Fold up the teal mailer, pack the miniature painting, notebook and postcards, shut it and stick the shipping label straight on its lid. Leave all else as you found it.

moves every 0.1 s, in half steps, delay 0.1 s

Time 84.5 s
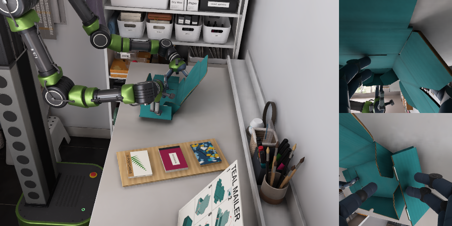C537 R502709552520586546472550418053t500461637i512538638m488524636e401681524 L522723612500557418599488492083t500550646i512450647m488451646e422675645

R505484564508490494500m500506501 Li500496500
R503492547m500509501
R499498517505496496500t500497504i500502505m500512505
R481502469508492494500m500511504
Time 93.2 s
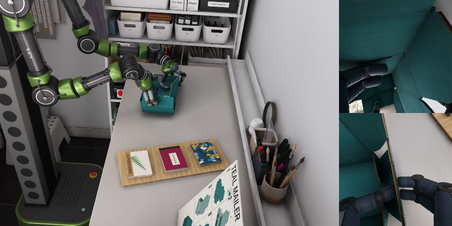C537 R498710554545589487478497402000t500496624i512510629m488512630e388684529 L518725610521559422593464498039t500532630i512480627m488473631e407681642

R500498506503498500500t500503498i500495498m500493497
R497508471514492498500t500499500i500499500m500500501
R494516453520490499500t500498500i500501500m500502500
R494518450523490499500t500497500i500502500m500503500
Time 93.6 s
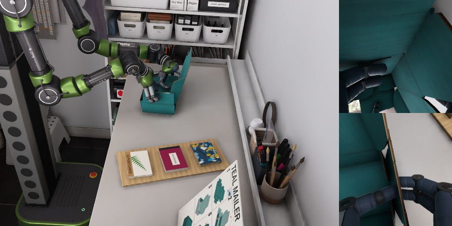C537 R498709557545589488479497402000t500496624i512510629m488512630e388684530 L519725610521559422594465499040t500533631i512479627m488473631e407681642

R496520459520492499500t500497500i500504499m500504499
R496518464517492499500t500491502i500508500m500507500
R497514471516492500500t500489503i500508501m500508500
R496508480521492503500t500481504i500515502m500514501
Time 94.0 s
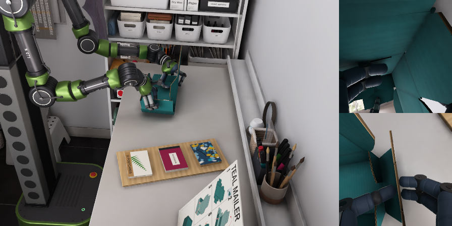C537 R497712549546589502484510402008t500491625i512515629m488516630e385684528 L518725610521559422593464499038t500531630i512480627m488473631e407681642

R497500487524492506500t500476511i500521511m500520511
R498496491528494508500i500516508m500515508
R499494493528494508500t500488507i500510505
R500494494528494508500i500503501
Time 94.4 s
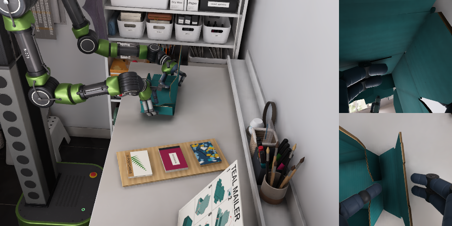C537 R497713547543589516489523403051t500466635i512535638m488536638e386684527 L518725610521559422593464499038t500531630i512480627m488473631e407681642

R498494494529492509500t500494508i500507508m500506508
R499494493529492509500i500506508m500506508
R499494493530492511500t500494506
R499496490532492512500i500501502m500501502
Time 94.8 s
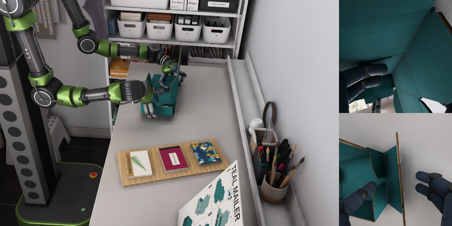C537 R496712546538587533491539408067t500458643i512543644m488543645e390683525 L518725610521559422593464498038t500531630i512480627m488473631e407681641

R500496487533492514500
R501496486534492515500
R500496484533492517500
R500496484533490517500
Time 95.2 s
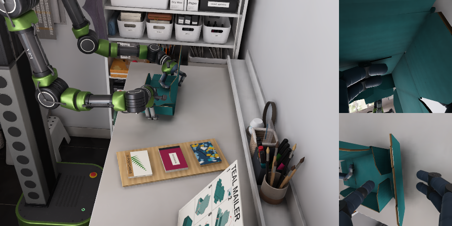C537 R496711544529581551491555417072t500455645i512544646m488544647e395682523 L518725610521559422593464498038t500531630i512480627m488473631e407681641

R500496487526492512500
R499498493516496507500
hold
hold
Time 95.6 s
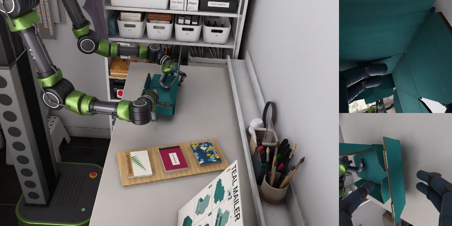C537 R496710542520573565490567427072t500455645i512544646m488544647e401681520 L518725610521559422593464498038t500531630i512480627m488473631e407681641

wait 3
R500500500
hold
hold
R503530510503498500500
R505556525507498499500
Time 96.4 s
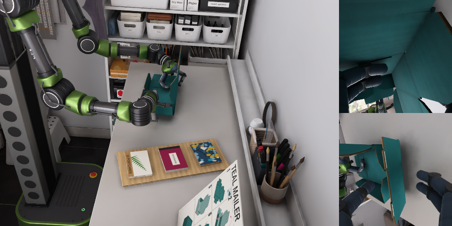C537 R496710542520573565490568427072t500455645i512544646m488544647e401681520 L518725610521559422593464498038t500531630i512480627m488473631e407681641

R507558542
R506538550t500497500i500503500m500503500
R504508554502498496500
R502488551501500492500
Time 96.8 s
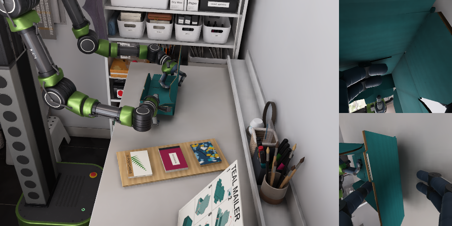C537 R497719548519571568491570429073t500454645i512545646m488544647e402681521 L518725610521559422593464498038t500531630i512480627m488473631e407681641

R498468544498500486500
R494458539499500480500
R491452536504498473500
R492452533511496472500
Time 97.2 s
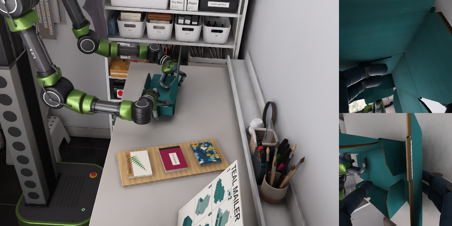C537 R497715556524570567496570429078t500452645i512547646m488547647e399682523 L518725610521559422593464498038t500531630i512480627m488473631e407681641

R494458526527500477500
R499466517540504485500t500505498
R503480503542512491500t500506496i500499500m500499500
R505492496537516494500t500507494i500499500m500499500
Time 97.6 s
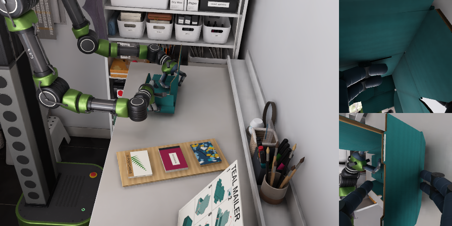C537 R497707561533557575506578438080t500453645i512550646m488550646e395683524 L518725610521559422593464499038t500531630i512480627m488473631e407681641

R505500493527514498500t500506501i500494500m500493500
R505504496519506497500t500503503m500492501
R504508499512500498500
R506508500509498498500
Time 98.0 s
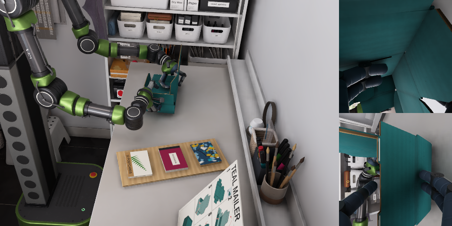C537 R497706560540542581504588453071t500461643i512548646m488551646e393683524 L518725610521559422593464499038t500531630i512480627m488473631e407681642

R504510502506498498500
R505510503
R505510503503498497500
R504510505
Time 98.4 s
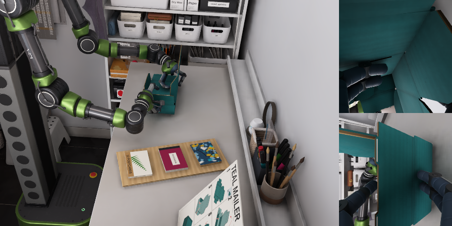C537 R498708560539539583505590456069t500461644i512545646m488549646e395683524 L518725610521559422593464498038t500531630i512480627m488473631e407681642

R504510505
R504510507
R504512507
R504512507
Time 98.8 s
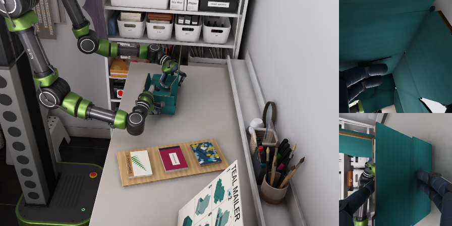C537 R498709560539538584506590456068t500461644i512544646m488548646e396682523 L518725610521559422593464498038t500531630i512480627m488473631e407681642

hold
hold
hold
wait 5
R497500500495500504500
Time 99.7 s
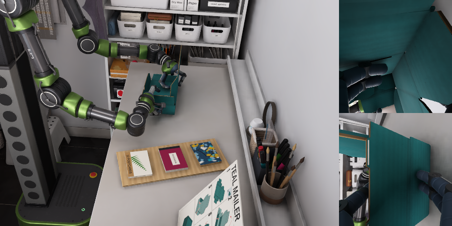C537 R499710560539538584506590456068t500461644i512544646m488548646e397682523 L518725610521559422593464498038t500531630i512480627m488473631e407681642

R496498493490500506500t500497501i500501501m500498501
R495498488482498507500t500493501i500502500m500499500
R494500487478498508500t500492501i500502500m500499500
R495504488475496508500 L494514500496502498500t500501502i500489506m500497503
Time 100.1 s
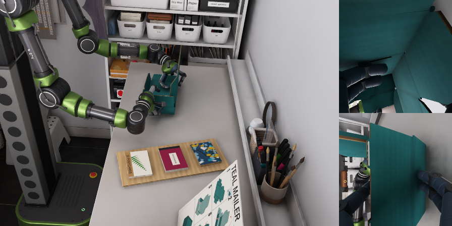C537 R498710559537545581504586450073t500457645i512546647m488548647e396682523 L518725610521559422593464499038t500531630i512480627m488473631e407681642

R495506491474496506500i500501500 L497510503496504501500t500501499i500489503m500497500
R498504494481496506500m500498500 L498508504495504504500t500509510i500480514m500488510
Rt500499500m500499500 L500506506495504507500t500506507i500485508m500494504
L500506506497504508500t500509510i500476514m500490510
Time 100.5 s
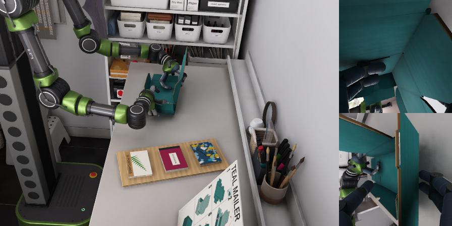C537 R498712557534557575501579439078t500453646i512548647m488548647e395682523 L519725610518558421594467498050t500537636i512475634m488465637e408680642

L498508504497504508500t500506508i500474512m500493508
L500510503498504507500t500506507i500472512
Ri500499500 L496514498498502507500i500471508m500497504
L496518495500502506500t500502501i500468505
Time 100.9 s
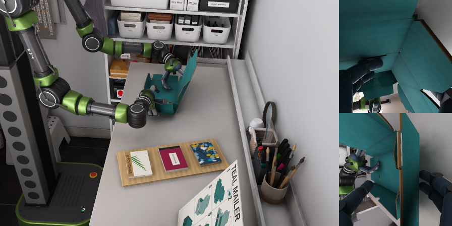C537 R497711557533558574501579438078t500452646i512548647m488548647e396682523 L520724611514557419596472497064t500545645i512471644m488456645e412679643

Rm500499500 Li500466503
Li500464501
Li500463499
Li500461498
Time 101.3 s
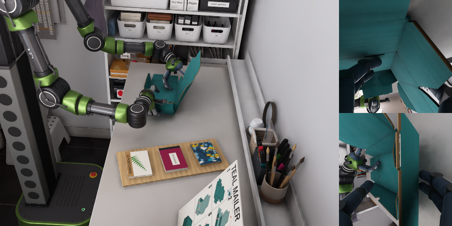C537 R498711557533558574501579438078t500452646i512548647m488547647e396682523 L521723612512557419596474496068t500546645i512468647m488455647e414678644

R500498500502500499500 Li500460497
R500484506509504495500 Li500458496
R500472513518508493500t500504498 Li500457495
R501464517522508492500t500505497m500499500 Li500458494
R501466517523506491500t500505495m500499500 Li500458494
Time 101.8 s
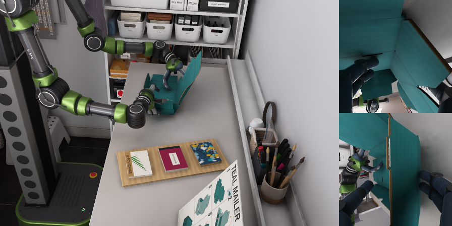C537 R498709558536554576502581442078t500453645i512548647m488548647e394683524 L521723611512557418597474496071t500546645i512462647m488455647e414678643

R503474513522502492500t500504496m500499500 L486526496i500460493
R503484510522498495500t500505501i500495500m500494500 Li500461493
R503488510520494496500
R503490510519492494500t500503501i500495500m500492500 Li500461493
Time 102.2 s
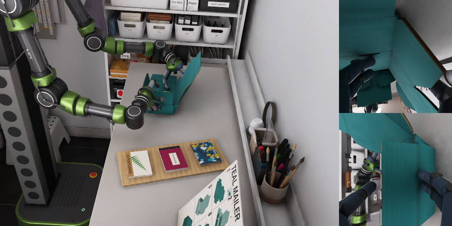C537 R498704560540542582504588453072t500460641i512546647m488551646e394683524 L521723611512557418597475497073t500546645i512457646m488455647e414678643

R502490512518492493500t500502499
R503494513517494496500t500503498i500497500m500493500
R503494513517494496500t500503499i500497500m500492501
R505494515517494496500t500503499i500497500m500490501
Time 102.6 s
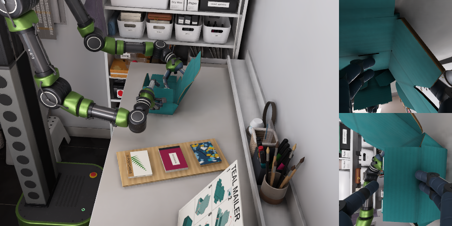C537 R499703561537531587509592463065t500463642i512541647m488549646e397682523 L521722611512557418597475497073t500546645i512457646m488455647e414678643

R504496517515494495500t500503499i500497500
R503496519512494495500t500503499i500497500m500489500 Li500461493
R501496520510496497500t500503499i500497500m500489500
R500496516510496497500t500501499i500499500m500491500
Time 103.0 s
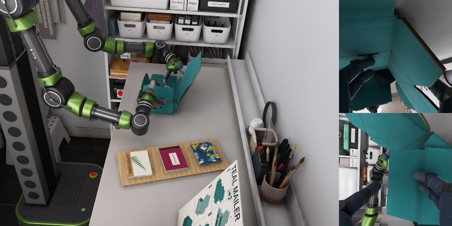C537 R499702563535524591512595471059t500467641i512538647m488547646e401681523 L521722611512557418597475497073t500546645i512457646m488455647e414678643

R501502507t500496500i500502500m500494501
R500508497506498498500t500496500i500503500m500494500
R499512493
R498516488m500494500
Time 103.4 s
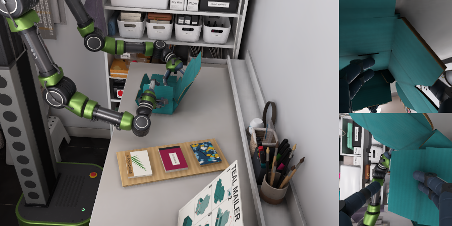C537 R499702563533520592514596475060t500465640i512538647m488547646e402681523 L521722611512557418597475497073t500546645i512457646m488455647e414678643

R498520488500500500500t500500499i500500499m500494501
R499524490496502501500t500501498
R499524493490504503500i500499499
R499524496484508506500m500503500
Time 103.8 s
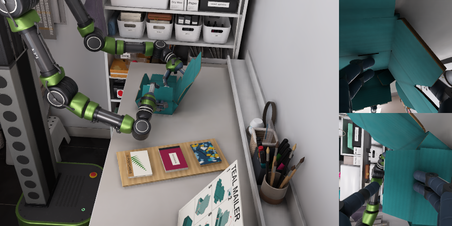C537 R499705561533519592514596475056t500465639i512539646m488536646e404680522 L521722611512557418597475497073t500546645i512456646m488455647e414678643

R499524496480508507500t500501499i500499499m500506500
R500520497478508505500t500502499i500498499m500503500
R500512497t500502499i500498499m500500501
R500506500493504501500t500503498i500498499m500498500
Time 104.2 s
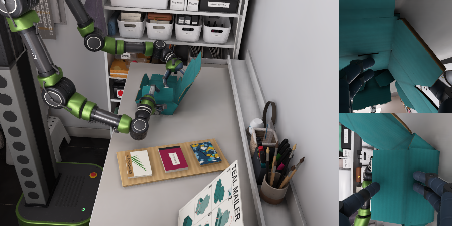C537 R499709560536530588510593464054t500466638i512538645m488538646e401681522 L521722611512557418597475497073t500546645i512456646m488455647e414678643

Rt500503498i500497499
Rt500503498i500497499m500497499
R500500503t500503499i500497499m500496499
Rt500503498i500497498m500496498
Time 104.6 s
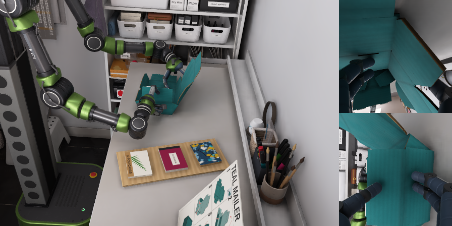C537 R499710559538533587509592461049t500470635i512535644m488537646e399681523 L521722611512557418597475497073t500546645i512456646m488455647e414678643

Rt500503498i500497498m500495498 Lt500499500
Rt500503498i500497498m500495498
Rt500503498i500498498m500495498
Rt500495496i500499489m500497487
R495498504500506506500m500500486
R491498505498514510500t500495498m500502487
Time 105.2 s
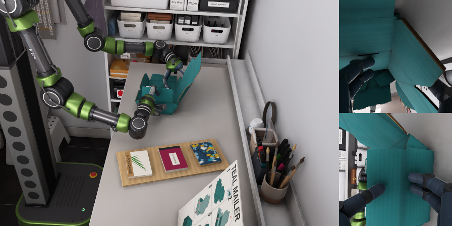C537 R499710560538533587509592461039t500474632i512529638m488531640e399681523 L521722611512557418597475497073t500546645i512456646m488455647e414678643

R488498508496518511500t500497499m500501495
R488500508493520511500m500499500 Lt500501500
R492500509487514509500
R495500510477510507500 Lt500497496i500483496m500504496
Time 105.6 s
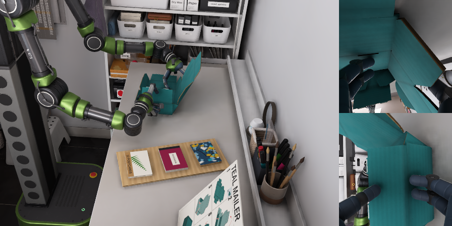C537 R498710560543537582500591459045t500468629i512530631m488531629e392683524 L521722611512557418597475497073t500546645i512456646m488455647e414678643

R498500513470504505500 L482530494503500495500t500492500i500500501m500505500
R498502513464502504500 L482530494505498490500t500484499i500510499m500511500
R501504510466500503500 L483528496505498488500t500483497i500512498m500512499
R502506506469500503500t500501501 L489526493505498485500t500486496i500510498m500511498
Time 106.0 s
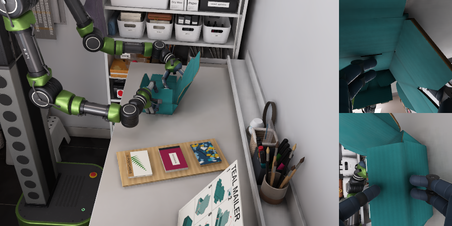C537 R497710562545551573495583445045t500468629i512530631m488530630e387684526 L520723611513557419597474497060t500538644i512463643m488461646e413679643

R503510503473500502500 L495524494505498485500t500485494i500511498m500513497
R504512502474500504500 L496522495504498486500m500509498
R503512500476500502500 L496522495504498489500t500492495i500506499m500505497
R503510500479500503500t500501500 L496522495504498489500t500497496i500502499m500500497
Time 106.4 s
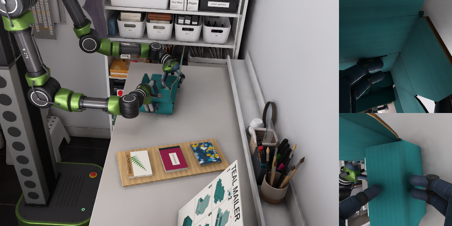C537 R497712562544564563493572431044t500468630i512530631m488530630e386684526 L518724610517558420595469498031t500523639i512474639m488476643e409680642

R502506499486500502500 L495520497504498489500t500500497i500498500m500498498
L492520497t500499490i500500491m500500489
L493520498501500492500t500501490i500497492m500498490
Lt500497492i500500496m500503492
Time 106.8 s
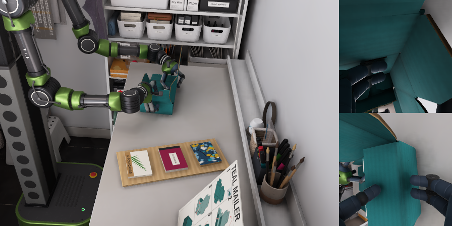C537 R497713562543570557493565425044t500468630i512530631m488530630e386684527 L518725609520559421594466499029t500524635i512480634m488477638e407681642

L496516501t500487495i500508501m500510496
R500502503 Lt500488498i500507503m500510499
Lm500506499
Lt500492498i500503501m500501500
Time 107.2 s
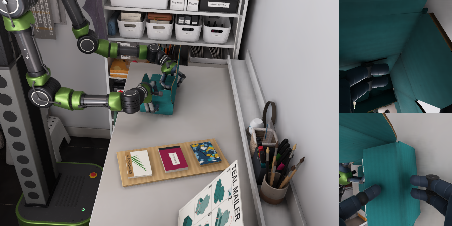C537 R497713562543570557493565425044t500469630i512530631m488530630e386684527 L518725609521559422594465499021t500522630i512484629m488484630e407681641

hold
Lt500494498i500500501
R496500501497502503500t500494505i500506505m500506505 Lm500499501
R487498500496508511500t500493506m500506506
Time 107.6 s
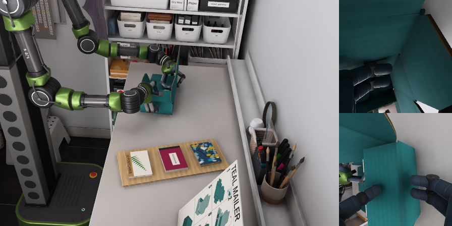C537 R497713562543570557493565425043t500469630i512530631m488530630e386684527 L518725609521558422593464499018t500522631i512487629m488485630e407681641

R479498500497512518500t500492506i500505504 Lt500494498
R472498498498516525500
R467498499496518527500t500497502
R467498499496518527500
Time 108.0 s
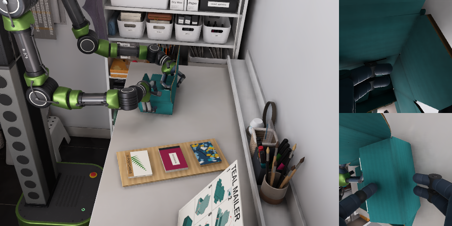C537 R494713561540575553482563424058t500461636i512536636m488536636e383684527 L518725609521558421593464499019t500522631i512487629m488485631e407681641

R467498499498518525500t500501500
R469500500501522526500
R467500504505526525500t500502499
R465502509509530523500t500502499
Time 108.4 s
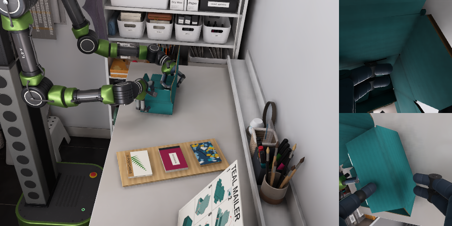C537 R489713561533581548464558427059t500460637i512536636m488536636e378684527 L518725609522558421593464499019t500522631i512487629m488485631e407681641

R465502511513532521500t500502499
R468504512514534520500t500502499
R471504512514536514500t500502499
R478506514518538503500t500502499
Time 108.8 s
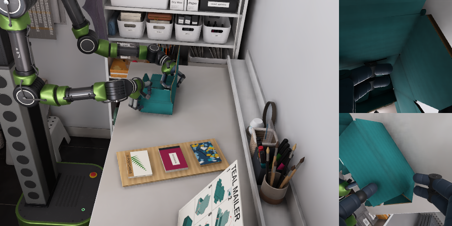C537 R483713562531582548443556440057t500462635i512536636m488536636e370684528 L518725609522558421593464499019t500522631i512487629m488485631e407681641

R483508514522538489500
R487510516524540482500
R492510512521538485500
R504508507509528495500
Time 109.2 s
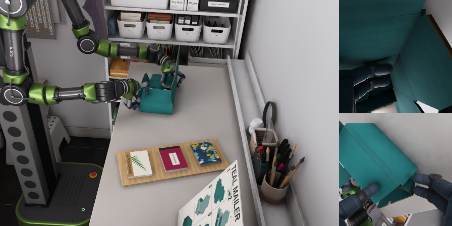C537 R480714565544575549433564461055t500463634i512536636m488536636e358682527 L518725609522558421593464499019t500522631i512487629m488485631e407681641

R515504503498518507500
R524500500490512513500
R527498501483510514500
R528500502468508509500
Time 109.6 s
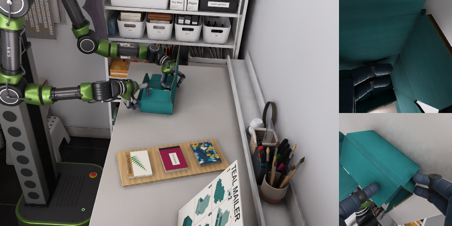C537 R481715565549575545428564473055t500464634i512536636m488536636e356682525 L518725609522558421593464499019t500522631i512487629m488485631e407681641

R525500502460506502500
R517502501469504500500t500500501
Rt500499501
R503502500494502500500
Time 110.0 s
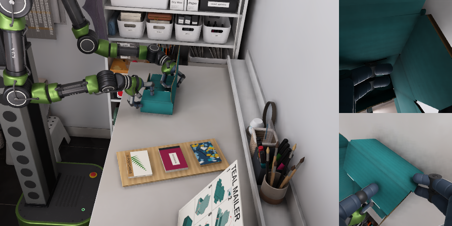C537 R485715565548583528425556464055t500464634i512536636m488537636e362683524 L518725609522558421593464499019t500522631i512487629m488485631e407681641

Rm500498499
hold
hold
R504504502495496510500m500497500
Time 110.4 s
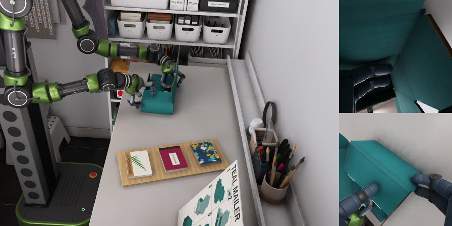C537 R486715565549583526425555464056t500463635i512536636m488537636e362683524 L518725609522558421593464499019t500522631i512487629m488485631e407681641

R505508503491494521500
R508512503491494529500m500497500
R508514503494494534500
R507516502497496537500m500497500
